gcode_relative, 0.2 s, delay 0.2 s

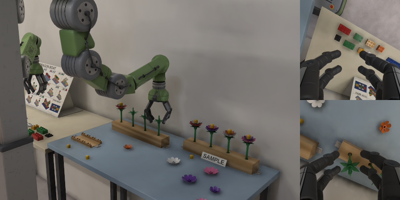R 548 -189 911, 0 0 -100, -44 90 0, 41, tips 18 -29 147, 18 29 147, -18 29 146, -18 -29 147. L 333 441 976, 0 0 -100, -38 93 0, 36, tips 18 26 147, 18 -26 147, -18 -25 147, -18 26 147. Base. Camera -650 -1084 1453, 75 59 -29, 62 -78 1

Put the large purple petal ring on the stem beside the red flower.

T1 G91 G1 X0.2 Y0.5 Z10.0 A0.0 B0.0 C-0.5 S41.7
